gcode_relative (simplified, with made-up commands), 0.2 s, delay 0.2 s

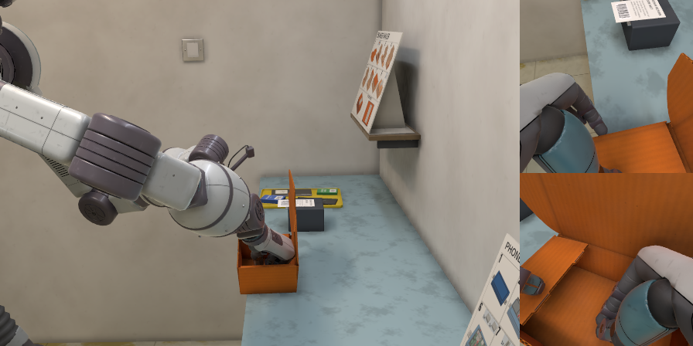R 706 -58 781, -21 50 -84, 98 7 -20, 0, tips 21 50 153, 27 62 154, 9 56 79. L 694 57 844, 37 -37 -85, -4 -92 38, 32, tips 21 -22 153, 22 -94 154, 9 -54 93. Base. Camera 504 -1457 1388, 14 96 -24, 99 -15 -3

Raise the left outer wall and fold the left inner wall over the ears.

T2 G91 G1 X-0.2 Y-0.5 Z-0.5 A0.0 B0.0 C0.0 S22.4
T2 M100 (thumb) 0.0 -3.8 -0.9
T2 M100 (index) -0.1 3.6 0.0
T2 M100 (middle) 0.0 0.5 -4.0
